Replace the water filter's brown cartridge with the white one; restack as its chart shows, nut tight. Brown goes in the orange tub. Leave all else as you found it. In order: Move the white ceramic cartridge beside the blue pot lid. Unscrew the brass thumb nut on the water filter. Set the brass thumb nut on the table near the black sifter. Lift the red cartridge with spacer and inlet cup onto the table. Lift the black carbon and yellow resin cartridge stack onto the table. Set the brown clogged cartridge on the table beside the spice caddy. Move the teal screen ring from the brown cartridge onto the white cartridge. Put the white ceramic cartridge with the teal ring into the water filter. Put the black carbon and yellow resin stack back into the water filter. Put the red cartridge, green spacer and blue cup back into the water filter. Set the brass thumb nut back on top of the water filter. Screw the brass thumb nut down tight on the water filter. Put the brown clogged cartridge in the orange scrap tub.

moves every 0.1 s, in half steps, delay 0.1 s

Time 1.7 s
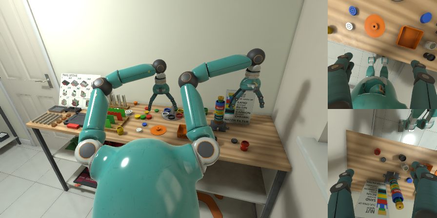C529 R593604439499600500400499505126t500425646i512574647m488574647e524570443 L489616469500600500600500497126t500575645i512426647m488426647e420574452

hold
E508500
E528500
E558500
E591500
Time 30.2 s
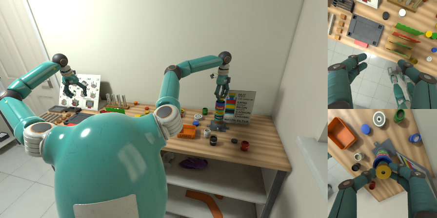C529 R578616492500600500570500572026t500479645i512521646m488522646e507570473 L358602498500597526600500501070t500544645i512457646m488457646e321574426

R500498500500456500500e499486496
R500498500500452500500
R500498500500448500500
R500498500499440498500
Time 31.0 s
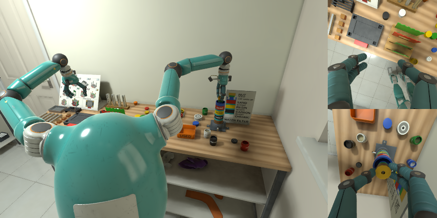C529 R579616491500600500499500600026t500479644i512521646m488522646e508566472 L359602498500597526600500501070t500544645i512457646m488457646e321574426

R500498503500392500500
R500498503499392498500
R500498503499390498500e502472489
R498498504500390500500
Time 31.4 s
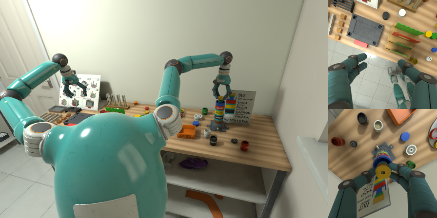C529 R579616491500600500422500562026t500479644i512521646m488522646e508560470 L359602498500597526600500501070t500544645i512457646m488457646e321574426

R498496504500392500500
R498496504500392500500
R498498504500390500500
R496496505502390499500
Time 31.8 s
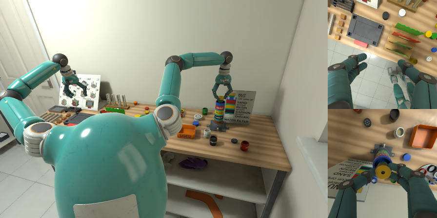C529 R579616492499600500400499497026t500478644i512521646m488521646e509556468 L359602498500597526600500501070t500544645i512457646m488457646e321574426

R495496504502392499500e503470483
R495498504500392500500
R495496504499390498500e507468480
R495496504502390499500
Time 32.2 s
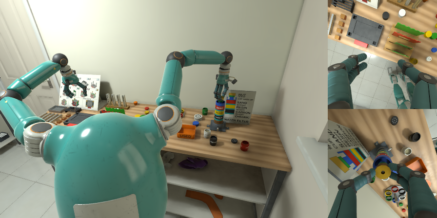C529 R579616492499600499440499420026t500478644i512521646m488521646e511549464 L359602498500597526600500501070t500544645i512457646m488457646e321574426

R494496502502392499500
R494496502500392500500
R494496502500392500500
R496496501500392500500e519466469
